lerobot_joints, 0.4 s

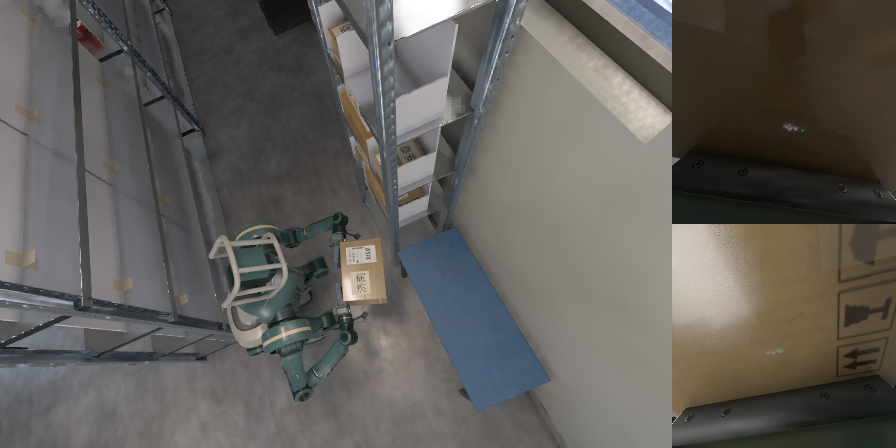R joints -21 30 -1 136 106 -58 23, 279 -73 230, 19 98 0, -1 0 -100, 80. L joints 11 11 -10 108 109 -99 28, 312 33 230, -41 -91 0, 2 -1 100, 80. Torso joints 82. Base. Camera 409 -422 1619, -3 41 -91, 92 -35 -19
{"right_j1.pos": -21.4, "right_j2.pos": 29.6, "right_j3.pos": -1.3, "right_j4.pos": 136.2, "right_j5.pos": 106.4, "right_j6.pos": -58.0, "right_j7.pos": 22.7, "right_grip.pos": 73, "left_j1.pos": 11.2, "left_j2.pos": 11.4, "left_j3.pos": -10.1, "left_j4.pos": 108.4, "left_j5.pos": 108.9, "left_j6.pos": -98.7, "left_j7.pos": 28.2, "left_grip.pos": 72, "t1.pos": 82.3, "forward.pos": 0.0, "left.pos": 0.0, "turn_left.pos": 0.0}

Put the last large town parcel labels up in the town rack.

{"right_j1.pos": -18.5, "right_j2.pos": 29.6, "right_j3.pos": -4.0, "right_j4.pos": 135.7, "right_j5.pos": 105.6, "right_j6.pos": -58.8, "right_j7.pos": 23.2, "right_grip.pos": 73, "left_j1.pos": 12.1, "left_j2.pos": 10.4, "left_j3.pos": -12.3, "left_j4.pos": 108.3, "left_j5.pos": 108.5, "left_j6.pos": -99.4, "left_j7.pos": 28.1, "left_grip.pos": 72, "t1.pos": 82.5, "forward.pos": 4.9, "left.pos": 13.7, "turn_left.pos": 0.0}
